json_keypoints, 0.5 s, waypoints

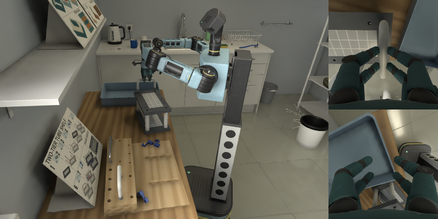R 478 -340 213, 0 1 -100, -100 0 0, 39, tips 18 -28 131, 19 28 131, -19 27 131, -19 -28 131. L 477 -65 259, 0 0 -100, 54 -84 0, 10, tips 19 13 131, 19 -13 131, -19 -13 131, -19 13 131. Base. Camera 13 1340 859, 20 -85 -49, -97 -24 2
{"right": {"points": [478.0, -340.7, 333.4, 507.3, -340.0, 213.3, 448.0, -340.2, 213.5], "thumb": [18.4, -27.7, 131.2], "index": [18.6, 27.8, 131.0], "middle": [-18.6, 27.4, 131.0], "ring": [-18.6, -27.8, 131.0]}, "left": {"points": [477.0, -65.0, 378.7, 485.1, -77.6, 258.7, 469.0, -52.2, 258.7], "thumb": [18.7, 13.2, 130.6], "index": [18.6, -13.0, 130.6], "middle": [-18.6, -13.1, 131.0], "ring": [-18.6, 13.0, 130.9]}, "base": [0.0, 0.0, 0.000]}

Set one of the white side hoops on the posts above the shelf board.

{"right": {"points": [478.0, -340.6, 333.4, 507.4, -339.9, 213.3, 447.9, -340.1, 213.5], "index": [18.6, 28.1, 131.0], "middle": [-18.6, 27.8, 131.1], "ring": [-18.6, -27.7, 131.0]}, "left": {"points": [478.5, -65.4, 365.0, 482.5, -73.1, 244.9, 471.7, -56.2, 245.1], "thumb": [18.7, 0.0, 125.4], "index": [18.6, 9.1, 118.9], "middle": [-18.6, 11.8, 118.0], "ring": [-18.6, -11.4, 118.3]}, "base": [-0.2, 0.2, 0.000]}
